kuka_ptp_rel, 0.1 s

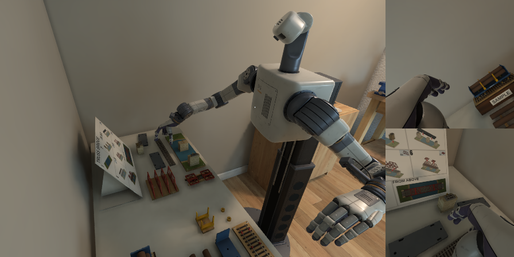R joints 21 48 -35 111 20 -71 86, 557 -272 112, 19 31 -93, 80 -60 -4, 89, tips 15 -5 124, 24 98 126, 6 99 126, -10 40 66, -21 39 59. L joints -49 5 89 142 94 -56 -25, 209 499 328, 56 14 -82, -79 -21 -58, 96, tips 15 12 123, 21 -106 124, 4 -106 125, -13 -107 122, -28 -104 102. Torso joints 780. Base. Camera 568 729 778, -16 -85 -51, -98 18 1

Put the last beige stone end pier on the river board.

R: PTP_REL {A1 0.80, A2 -1.76, A3 0.27, A4 -1.86, A5 -2.73, A6 -1.54, A7 2.28}
R: GRIP(88.8)
